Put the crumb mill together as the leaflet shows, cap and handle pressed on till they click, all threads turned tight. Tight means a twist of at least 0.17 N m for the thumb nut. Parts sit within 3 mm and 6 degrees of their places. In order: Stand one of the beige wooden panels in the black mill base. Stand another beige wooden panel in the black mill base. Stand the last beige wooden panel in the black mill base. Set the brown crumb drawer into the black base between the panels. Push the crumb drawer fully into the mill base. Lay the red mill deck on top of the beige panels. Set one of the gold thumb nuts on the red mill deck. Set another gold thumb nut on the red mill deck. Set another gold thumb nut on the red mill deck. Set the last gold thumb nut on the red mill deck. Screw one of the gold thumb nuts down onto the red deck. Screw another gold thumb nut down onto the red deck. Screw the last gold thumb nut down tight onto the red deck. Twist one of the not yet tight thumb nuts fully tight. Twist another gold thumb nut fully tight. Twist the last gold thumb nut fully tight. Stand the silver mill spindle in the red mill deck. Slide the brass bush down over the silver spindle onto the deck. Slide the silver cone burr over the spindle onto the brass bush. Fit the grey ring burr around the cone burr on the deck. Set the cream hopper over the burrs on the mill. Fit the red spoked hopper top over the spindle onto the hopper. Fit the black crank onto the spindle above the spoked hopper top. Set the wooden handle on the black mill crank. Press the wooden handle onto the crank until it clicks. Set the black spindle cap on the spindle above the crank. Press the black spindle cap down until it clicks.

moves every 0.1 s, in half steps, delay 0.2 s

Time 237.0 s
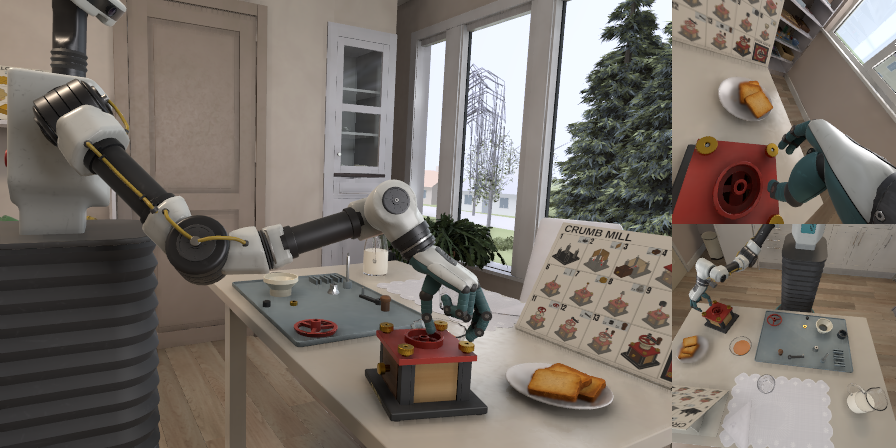C506 R546559433500600500597500475047t515516624i524578625m506578625r490540566l479539560e444531433

R471496497500464500500
R471494497502462501500
R472494495502462501500
R472494495500462500500
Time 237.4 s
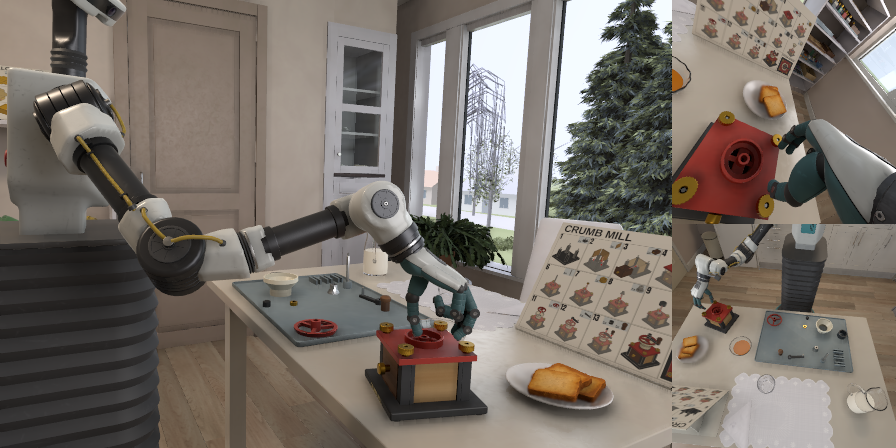C506 R541559432500600499600500503047t515516624i524578625m506578625r490540566l479539560e439530421

R471496497500464500500
R471496497503464500500
R470496494503464500500
R472494495500464500500
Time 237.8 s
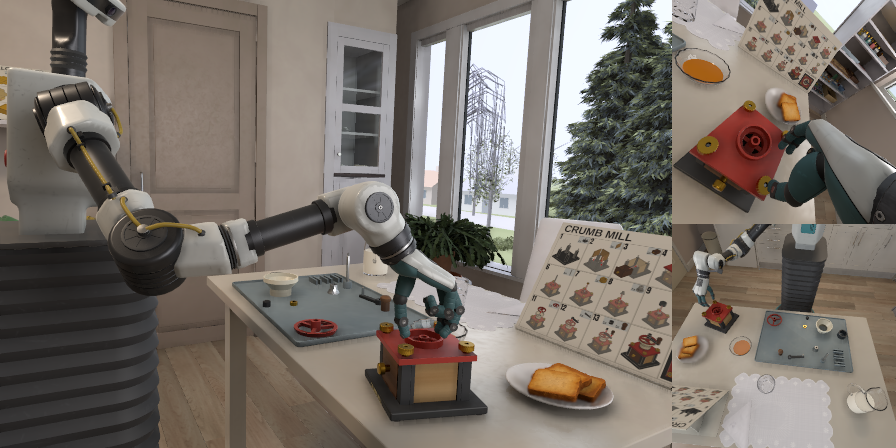C506 R535559431500600499595500530047t515516624i524578625m506578625r490540566l479539560e434526410

R476494496500470500500
R482494497500478500500
R488496499500488500500
hold
